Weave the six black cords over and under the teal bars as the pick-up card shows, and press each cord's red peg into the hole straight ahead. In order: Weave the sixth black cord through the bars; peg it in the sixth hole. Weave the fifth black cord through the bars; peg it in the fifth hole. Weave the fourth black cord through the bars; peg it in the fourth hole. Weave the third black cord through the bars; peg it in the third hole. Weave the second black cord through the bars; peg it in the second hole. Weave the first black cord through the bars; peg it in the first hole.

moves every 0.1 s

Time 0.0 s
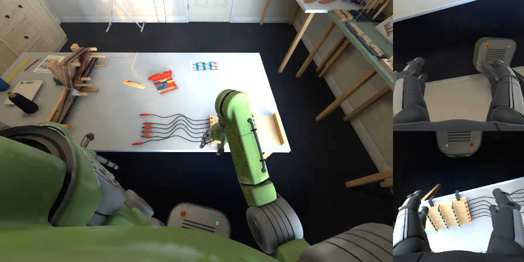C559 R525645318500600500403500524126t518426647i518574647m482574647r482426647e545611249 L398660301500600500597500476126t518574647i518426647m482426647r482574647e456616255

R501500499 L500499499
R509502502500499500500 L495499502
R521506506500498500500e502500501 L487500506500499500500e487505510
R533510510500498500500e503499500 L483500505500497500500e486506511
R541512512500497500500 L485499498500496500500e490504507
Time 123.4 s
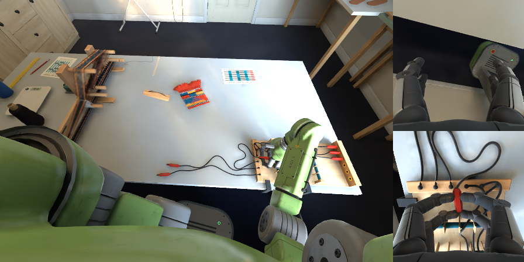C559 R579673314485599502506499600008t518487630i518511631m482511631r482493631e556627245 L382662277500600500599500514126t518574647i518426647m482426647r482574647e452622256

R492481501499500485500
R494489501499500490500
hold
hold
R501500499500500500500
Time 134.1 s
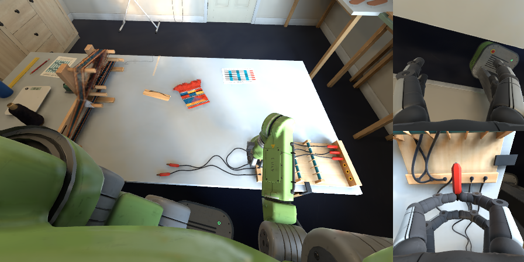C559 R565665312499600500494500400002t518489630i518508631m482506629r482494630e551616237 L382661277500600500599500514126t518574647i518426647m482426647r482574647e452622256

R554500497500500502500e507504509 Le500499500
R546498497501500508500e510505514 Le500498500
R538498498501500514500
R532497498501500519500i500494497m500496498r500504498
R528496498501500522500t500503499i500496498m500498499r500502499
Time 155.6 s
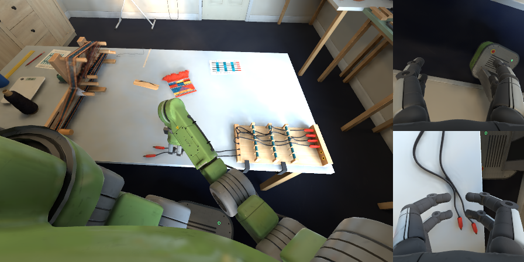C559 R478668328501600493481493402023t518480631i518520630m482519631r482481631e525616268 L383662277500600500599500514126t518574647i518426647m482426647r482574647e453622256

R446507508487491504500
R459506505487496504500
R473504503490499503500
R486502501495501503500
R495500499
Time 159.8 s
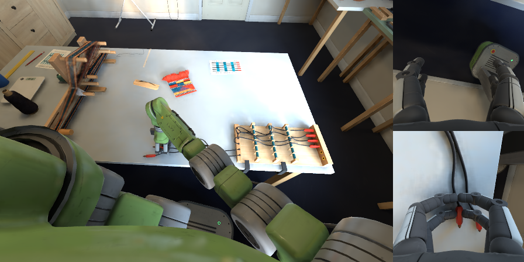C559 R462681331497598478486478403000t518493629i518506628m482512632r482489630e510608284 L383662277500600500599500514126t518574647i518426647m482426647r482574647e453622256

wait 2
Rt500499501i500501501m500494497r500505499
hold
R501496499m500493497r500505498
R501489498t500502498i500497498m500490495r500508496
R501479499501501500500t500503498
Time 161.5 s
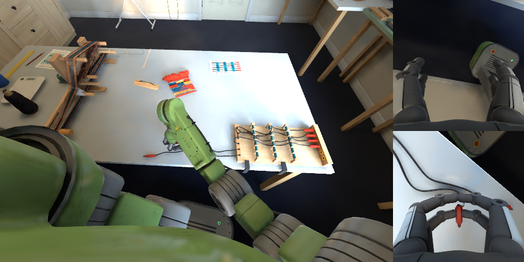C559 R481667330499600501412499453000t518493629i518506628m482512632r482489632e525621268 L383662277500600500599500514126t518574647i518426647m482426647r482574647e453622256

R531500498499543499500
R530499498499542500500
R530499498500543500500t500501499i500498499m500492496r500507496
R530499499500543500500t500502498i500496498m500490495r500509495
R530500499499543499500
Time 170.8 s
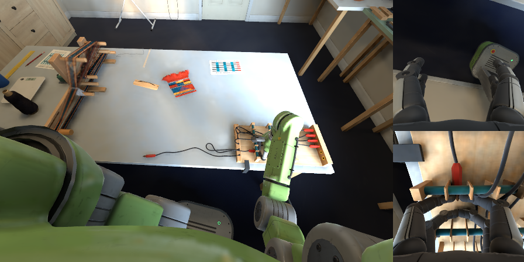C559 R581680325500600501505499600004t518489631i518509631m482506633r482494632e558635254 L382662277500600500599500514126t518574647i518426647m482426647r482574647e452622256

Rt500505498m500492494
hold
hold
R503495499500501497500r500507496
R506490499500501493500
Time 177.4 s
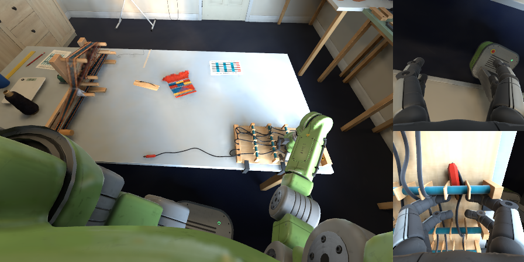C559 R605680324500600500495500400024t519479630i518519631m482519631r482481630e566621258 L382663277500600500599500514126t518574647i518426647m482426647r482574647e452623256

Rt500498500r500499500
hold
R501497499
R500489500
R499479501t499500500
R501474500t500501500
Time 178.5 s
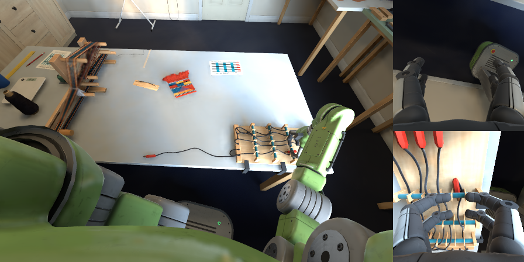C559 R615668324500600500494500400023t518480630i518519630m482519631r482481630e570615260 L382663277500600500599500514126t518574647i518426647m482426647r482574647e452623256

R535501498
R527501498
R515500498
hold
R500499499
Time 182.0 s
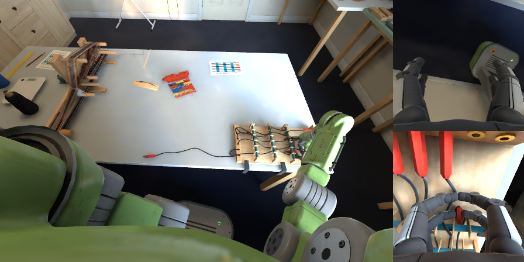C559 R624680325500600500506500400000t519494632i518505633m482513630r482487631e576617265 L382663277500600500599500514126t518574647i518426647m482426647r482574647e452623256

hold
R499501498t500502497i500494496m500498499r500502499
R499501498500500500500t500504496i500490494m500495498r500506498
Rt500506495i500488492m500493497r500507496
Ri500489493
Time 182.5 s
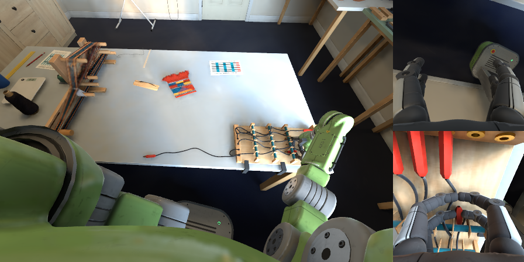C559 R624680325500600500506500400000t519494631i518505633m482512630r482488631e576617264 L382663277500600500599500514126t518574647i518426647m482426647r482574647e452623256

hold
Rr500506497
hold
hold
R501498498500506498500
R502496496500511496500
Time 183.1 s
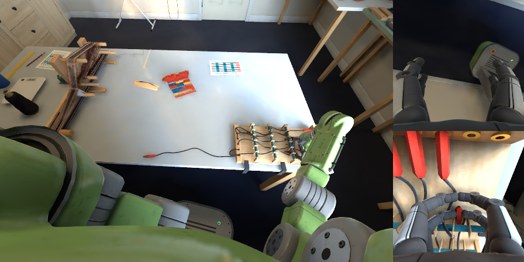C559 R624680324502600500500500400000t519494631i518505632m482512630r482488630e576618264 L382663277500600500599500514126t518574647i518426647m482426647r482574647e452623256

R503493496500509490500t500505497i500491495m500495498
R504490497500504485500r500505498
R502490497499501482500
R502490498499500481500t500506497i500490494m500494497r500506497
R502491498499500481500
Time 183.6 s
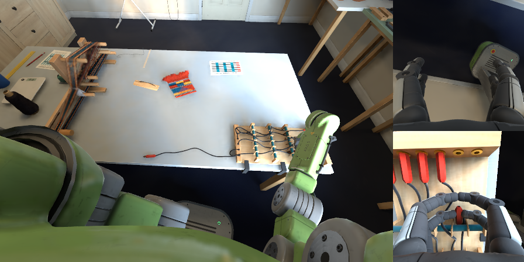C559 R626676323529596498494500400000t519494632i518505632m482512630r482488631e568621260 L382663277500600500599500514126t518574647i518426647m482426647r482574647e452623256

R503490498499500482500
R505489498499500484500t500506496
R508488498500500488500t500504497i500492495m500497498r500504498
R513488498501502495500t500503497i500494496r500503498
R516490498502506504500
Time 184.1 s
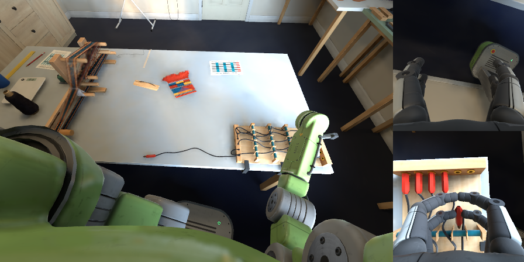C559 R631670323547588497492501400000t519493631i518505632m482512630r482488630e564623257 L382663277500600500599500514126t518574647i518426647m482426647r482574647e453623256

R512493498505514514500
R505496498508522522500t500503498m500497499
R501497498510528525500t500502498i500495497
R500497498511531525500
R499497497510534520500i500496497
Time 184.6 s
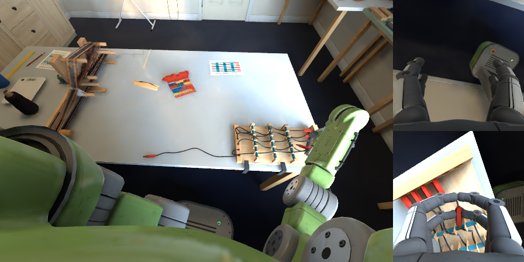C559 R632668322509600500448505415000t519492631i518504632m482512631r482488630e576617263 L382663277500600500599500514126t518574647i518426647m482426647r482574647e452623256

R499498497508537515500
R498499498506540508500
R497499498504541504500
R496500498503542503500t500502499
R497499499503542503500i500497497
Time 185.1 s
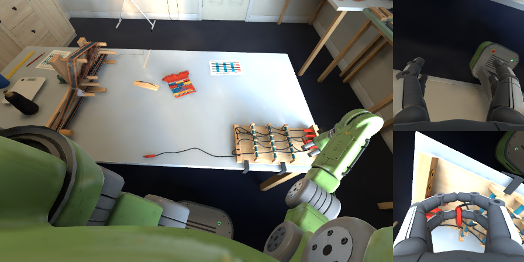C559 R631668321500600507404502473000t519493631i518505632m482512631r482488630e579619262 L382663277500600500599500514126t518574647i518426647m482426647r482574647e452623256

R497500499503542503500t500501498
R497500499503542503500
R497500499503542504500
R496499500503541505500
R496499500502541505500
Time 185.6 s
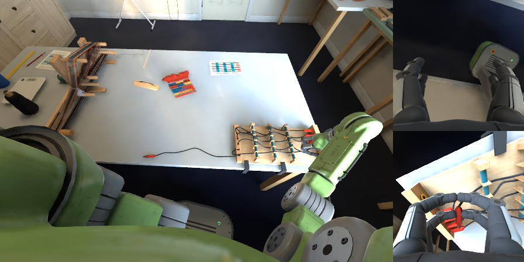C559 R629668322501599512411495546000t519492630i518505630m482512631r482488630e577624260 L382663277500600500599500514126t518574647i518426647m482426647r482574647e452623256

R497499500502542506500
R497500500503542506500
R498499500503542506500
R498499500503542506500i500498498
R498500501504541507500
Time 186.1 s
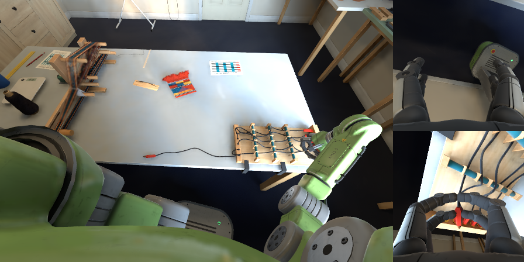C559 R628668322501599517468484594000t519492630i518505630m482512631r482488630e576627259 L382663277500600500599500514126t518574647i518426647m482426647r482574647e452623256

R499507501508537507500
R500513500511531507500
R501518498513519504500t500501500r500503499
R502517498513507501500
R501511499509501500500
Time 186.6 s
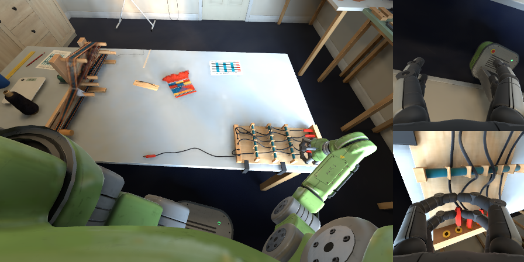C559 R628676323502594535505465593000t519492630i518505630m482512631r482488631e572634252 L382663277500600500599500514126t518574647i518426647m482426647r482574647e452623256

R500504499505500500500
hold
hold
hold
hold
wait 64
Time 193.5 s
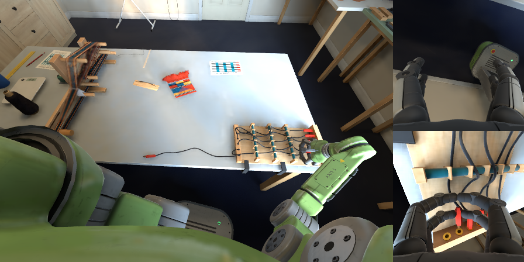C559 R628676323502593537505463593000t519492630i518505630m482512631r482488631e571635250 L382663277500600500599500514126t518574647i518426647m482426647r482574647e452623256

R503500499
R506500499500500499500
R507499499
R507499499
R507499499500501500500
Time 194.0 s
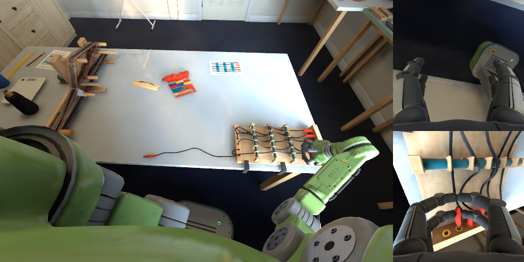C559 R631676323503593537505463593000t519492630i518505630m482512631r482488631e572635251 L382663277500600500599500514126t518574647i518426647m482426647r482574647e452623256

R506499499
hold
hold
R501499499
hold
R502499499
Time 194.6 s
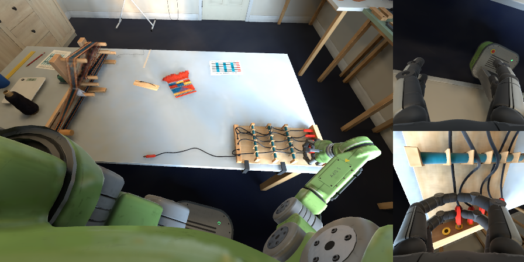C559 R633676323503593537506463593000t519492630i518505630m482512631r482488631e573635251 L382663277500600500599500514126t518574647i518426647m482426647r482574647e452623256

R507500499500501498500
R513500499500502495500
R515499499500502495500t500503499i500495498m500496498r500504498
R514499499500501496500t500505498i500492497m500494497r500506497
R513499498500501497500t500505498
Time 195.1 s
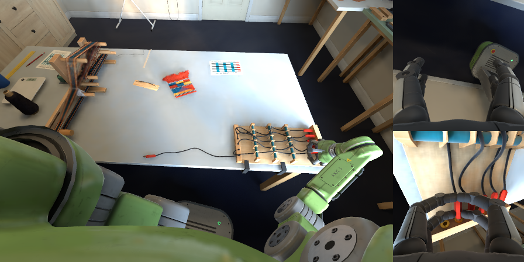C559 R639676323509593537505463593000t519493630i518504630m482512631r482487631e575634252 L382663277500600500599500514126t518574647i518426647m482426647r482574647e452623256

R512499498500501497500t500505498i500492496r500507496
Ri500492496
R507498499
Rt500506497
Ri500491496
R506498499
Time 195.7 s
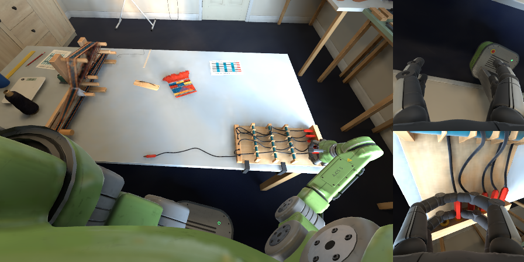C559 R640676323511592537506463593000t519493630i518504631m482512631r482487631e576634252 L383663277500600500599500514126t518574647i518426647m482426647r482574647e453623256

R503498499t500507497
R501498499t500506497
Rt500502498i500496497m500497497r500504497
R501499498t500493500i500507500m500503499r500498499
Rt500487501i500514499m500507499r500494499
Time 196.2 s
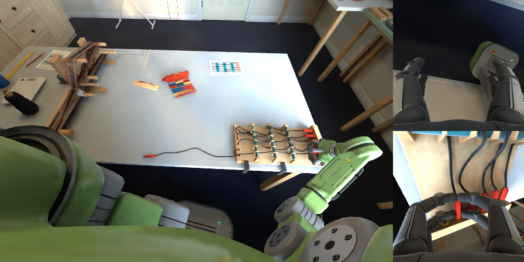C559 R640676323511592537505463593000t519490630i518506630m482513630r482487631e575635252 L382663277500600500599500514126t518574647i518426647m482426647r482574647e452623256

Ri500516500m500508500r500493500
R501499499t500493500i500515501
Ri500507500m500503500
Ri500501500
R498498500
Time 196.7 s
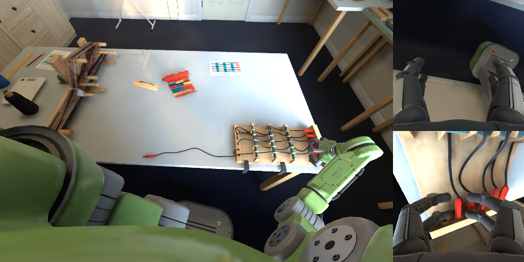C559 R640676323512592537505463593024t519480631i518521630m482520630r482481631e574634252 L382663277500600500599500514126t518574647i518426647m482426647r482574647e452623256

R498489499
R497480499
R493476499499499500500
R488477500498498500500
R480483499495493500500
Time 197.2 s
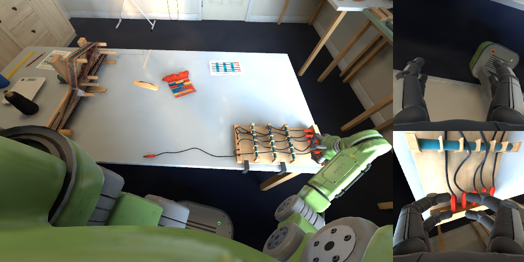C559 R636666323511593535503464593023t519480631i518520630m482520630r482480631e574633253 L382663277500600500599500514126t518574647i518426647m482426647r482574647e452623256

R473490497491487500500
R461496496485480501500
R450499495481474501500
R441500495480469500500
R436501494482465500500
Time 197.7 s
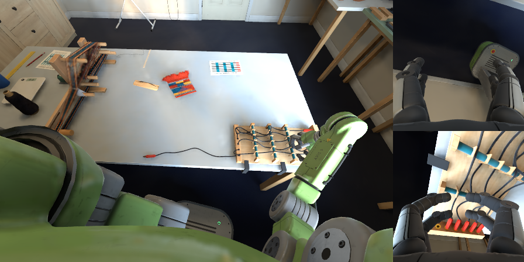C559 R612665320502600510462492592023t519480631i518520630m482520630r482480631e569629255 L382663277500600500599500514126t518574647i518426647m482426647r482574647e452623256

R433501494487463499500
R432501494492462500500
R433501494496461500500
R433502494498461501500
R433502495499461501500
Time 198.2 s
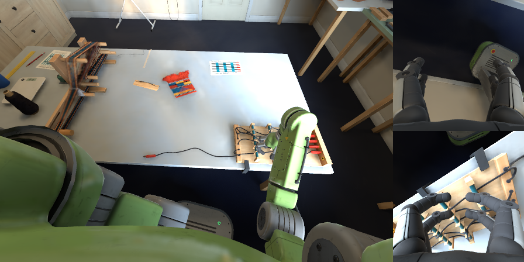C559 R577666318501600500412501548023t519480631i518520630m482520630r482480631e556627249 L382663277500600500599500514126t518574647i518426647m482426647r482574647e453623256

R434502496500460501500
R435502497500460501500
R436502498500462501500
R436502499499462501500
R436502499499462501500
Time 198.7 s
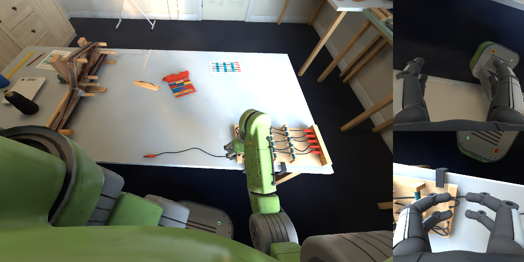C559 R544667317502600500402502481023t519480631i518520630m482520630r482480631e550626244 L382663277500600500599500514126t518574647i518426647m482426647r482574647e453623256

R435501500500461502500
R434501501500461502500
R433501502500461501500
R433502502500461501500
R433502503500461501500
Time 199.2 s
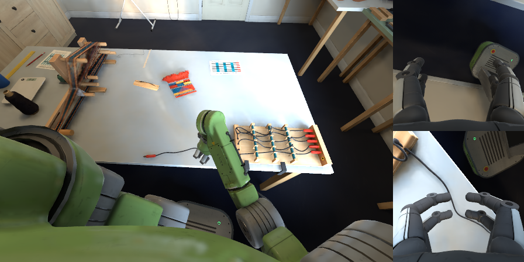C559 R509668318502600500437501422023t519480631i518520630m482520630r482480631e542624250 L383663277500600500599500514126t518574647i518426647m482426647r482574647e453623256

R433501503500461502500
R433501503500462502500
R433501504500463501500
R433502504500466501500
R434504503500471502500
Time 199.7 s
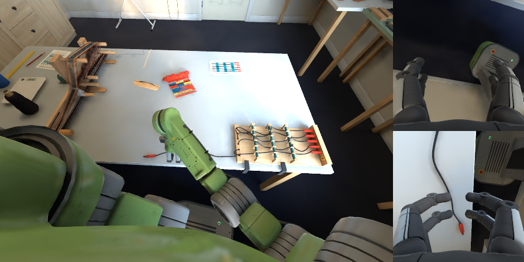C559 R475669321502600499497499400023t519480631i518520630m482520630r482480631e525619263 L383663277500600500599500514126t518574647i518426647m482426647r482574647e453624256

R438507501501480502500
R445509500501489502500
R458509499501495502500
R471507499
R485504499
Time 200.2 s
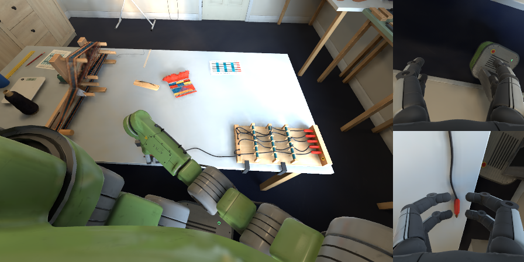C559 R452673321501600500512499401023t519480631i518520630m482520630r482480631e510614269 L383663277500600500599500514126t518574647i518426647m482426647r482574647e453623256

R494501499
hold
hold
R500499500500500500500
hold
hold
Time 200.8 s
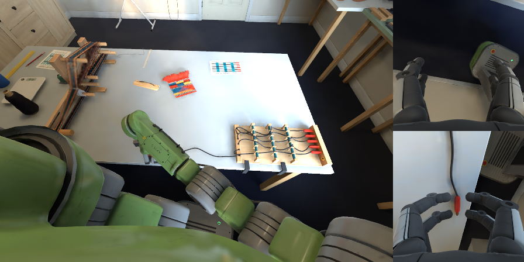C559 R451673321500600500512500401023t519480631i518520630m482520630r482480631e508613270 L383663277500600500599500514126t518574647i518426647m482426647r482574647e453623256

hold
hold
R502499499
hold
R502499499
hold
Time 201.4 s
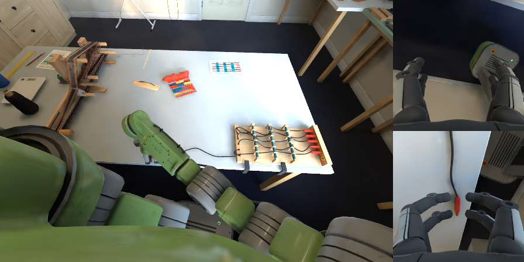C559 R452673321500600500512500401023t519480631i518520630m482520630r482480631e509614270 L383663277500600500599500514126t518574647i518426647m482426647r482574647e453623256

hold
hold
R501509500500502500500
R501518500500504500500
R501520500500504501500
R501515500
